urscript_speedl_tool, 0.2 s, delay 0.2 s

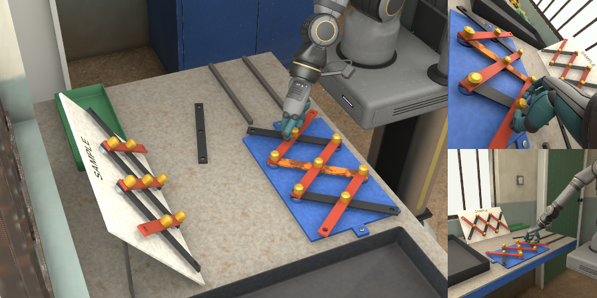R 157 805 958, 0 100 -1, -52 -1 -85, 15, tips 14 20 91, 14 59 93, 5 37 63. Base. Camera 830, 1 66 75, 100 -2 0

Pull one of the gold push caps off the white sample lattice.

speedl(in_tool([-0.004, 0.005, 0.001, 0.01, -0.02, 0.00]), a=5)
rq_move(231)
set_thumb([0.003, 0.013, 0.000])
set_index([0.003, -0.016, -0.003])
set_middle([0.000, 0.000, 0.000])
set_base([0.000, 0.000, 0.00])
